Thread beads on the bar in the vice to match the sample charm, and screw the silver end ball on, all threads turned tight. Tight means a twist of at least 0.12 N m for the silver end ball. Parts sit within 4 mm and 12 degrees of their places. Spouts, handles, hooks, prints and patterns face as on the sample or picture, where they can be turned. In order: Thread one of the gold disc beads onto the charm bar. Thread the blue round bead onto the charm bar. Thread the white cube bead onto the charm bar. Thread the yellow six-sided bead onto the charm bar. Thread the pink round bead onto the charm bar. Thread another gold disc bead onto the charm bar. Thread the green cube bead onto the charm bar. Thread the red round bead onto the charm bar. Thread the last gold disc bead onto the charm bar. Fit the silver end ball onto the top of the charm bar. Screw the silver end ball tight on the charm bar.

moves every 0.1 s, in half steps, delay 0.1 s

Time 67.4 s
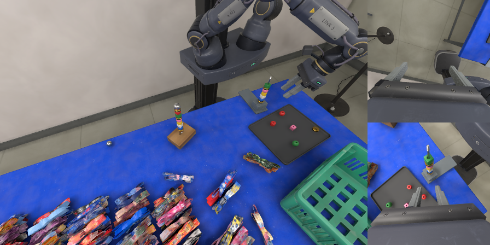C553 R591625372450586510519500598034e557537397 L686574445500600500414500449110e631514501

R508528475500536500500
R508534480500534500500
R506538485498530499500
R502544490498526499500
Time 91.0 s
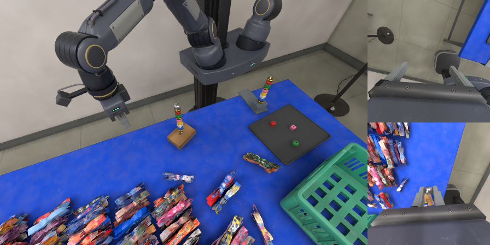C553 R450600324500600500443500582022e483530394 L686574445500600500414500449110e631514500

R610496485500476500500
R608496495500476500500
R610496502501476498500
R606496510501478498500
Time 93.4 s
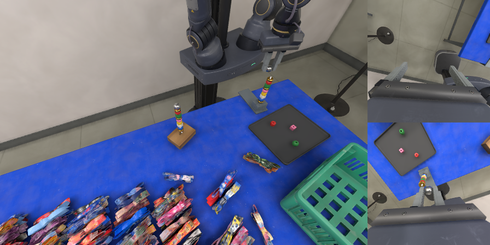C553 R570598377500600500400500498022e503514411 L686574445500600500414500449110e631514500

R519502506
R506500502
hold
hold
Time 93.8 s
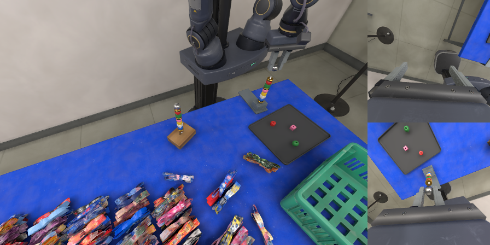C553 R574599378500600500400500497022e507514410 L686574445500600500414500449110e631514501

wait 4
R496500500
hold
hold
hold
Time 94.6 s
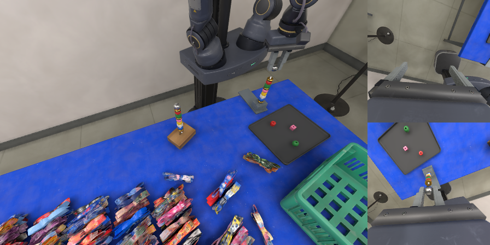C553 R574599378500600500400500497022e507514410 L686574445500600500414500449110e631514501

R498506499
R498512499
R499520497
R499526497
R498524499
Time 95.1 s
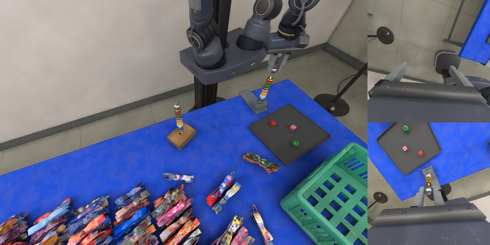C553 R574602377500600500400500497022e508515409 L686574445500600500414500449110e631514501

R497518501
R497512501
R497510501
R497508501
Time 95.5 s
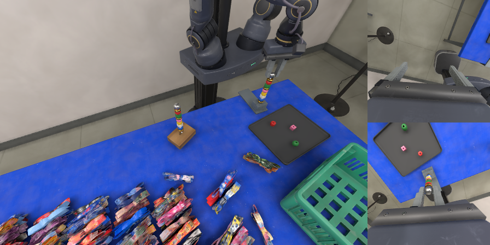C553 R574606377500600500400500497022e509515408 L686574445500600500414500449110e631514501

R497506501
hold
hold
R497502501500524500490
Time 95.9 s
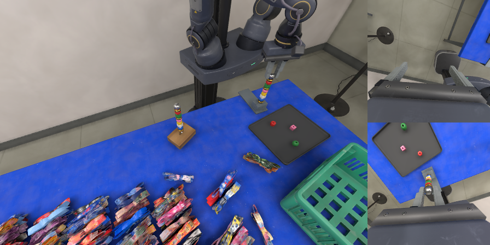C553 R574607377500600500400500497022e509515407 L686574445500600500414500449110e631514501

R497502501500550500500
R499502502500574500500
R499502502500594500500
R497502501500604500500
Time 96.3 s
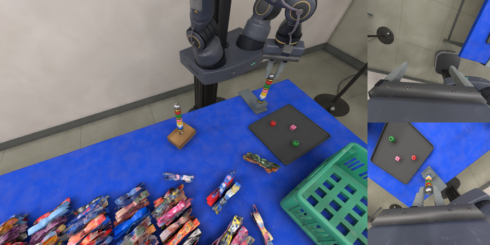C553 R574607377500600500408500538021e510515408 L686574445500600500414500449110e631514501

R497502501500606500500
R498502499500606500500
R500502500500604500500
R498502499498606499500
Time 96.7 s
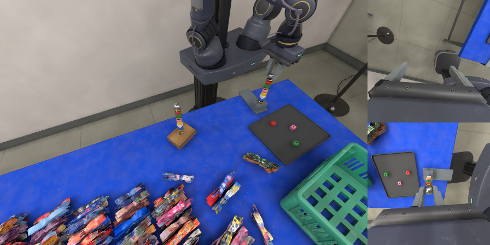C553 R574607377500600501460499592021e512514410 L686574445500600500414500449110e631514501

R497502501498606499500
R497502501498606499500
R498502499499606502500
R498502499500606500500
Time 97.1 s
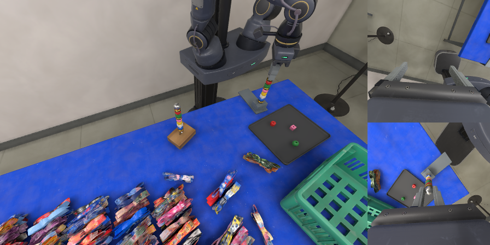C553 R574607377500600500536500593021e513513412 L686574445500600500414500449110e631514501

R498502499498606499500
R497502501497606501500
R497502501499604502500
R496502500500604500500
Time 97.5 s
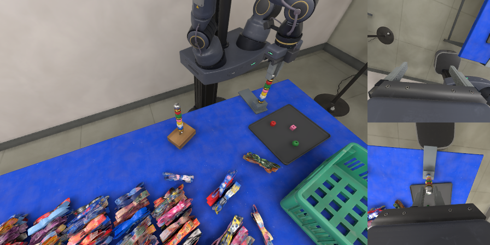C553 R574607377500600500591500541021e515512415 L686574445500600500414500449110e631514501

R496502500500606500500
R497502501500604500500e518496518
R497502501500604500500
R497502503500604500500
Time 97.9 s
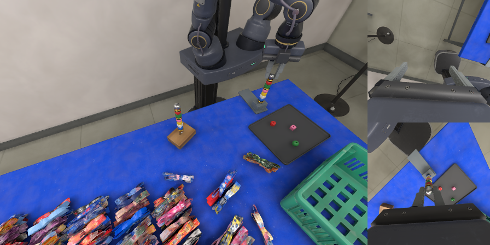C553 R574607377500600500594500466021e518512418 L686574445500600500414500449110e631514500

R497502501500608500500
R499502502500604500500
R499502502500600500500
R497502501498588499500
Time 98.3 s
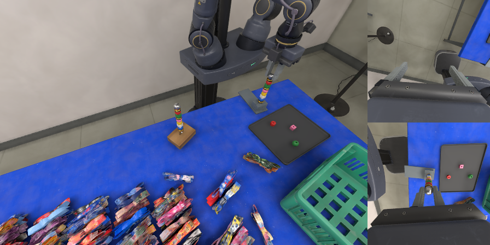C553 R574607377500600501543501410021e521511421 L686574445500600500414500449110e631514500

R497502501498564499510
R497502501498536499509
hold
hold
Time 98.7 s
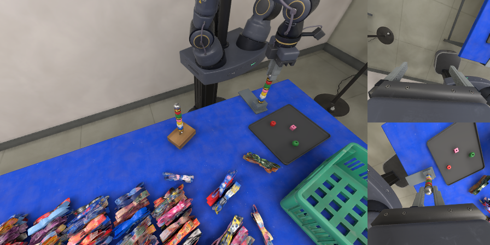C553 R574607377500600500506500400021e523511424 L686574445500600500414500449110e631514500

hold
R497500501500500500500
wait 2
R499498502500476500500
R497498501500450500500
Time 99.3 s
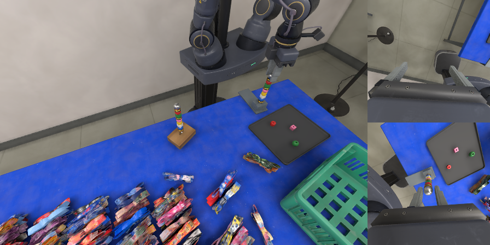C553 R573608377500600500505500400030e523511424 L686574445500600500414500449110e631514501

R498498499500426500500
R497500501500408500500
R497500501500400500500
R497498501500396500500
